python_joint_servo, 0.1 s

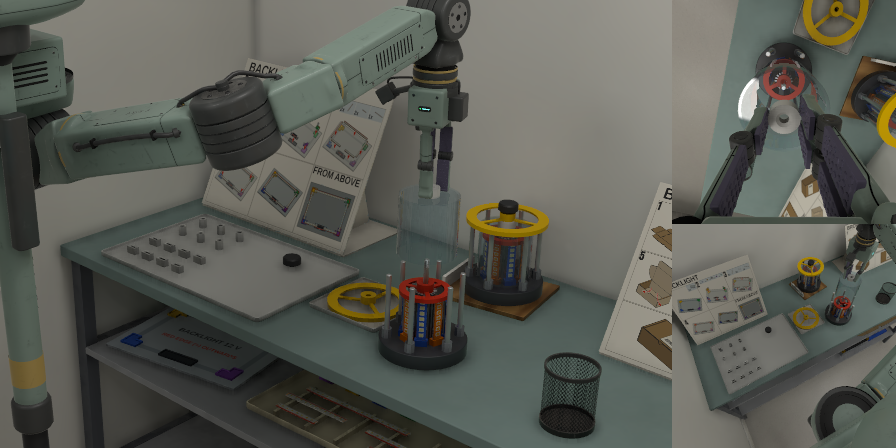R joints 84 104 -78 80 -78 104 -110, 646 -383 277, 0 -1 -100, 94 33 0, 29. Torso joints 587. Camera -604 -1301 827, 70 61 -37, 67 -75 2
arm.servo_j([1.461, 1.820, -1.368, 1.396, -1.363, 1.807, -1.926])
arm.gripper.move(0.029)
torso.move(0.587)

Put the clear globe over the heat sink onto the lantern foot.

arm.servo_j([1.463, 1.815, -1.370, 1.401, -1.367, 1.802, -1.924])
arm.gripper.move(0.021)
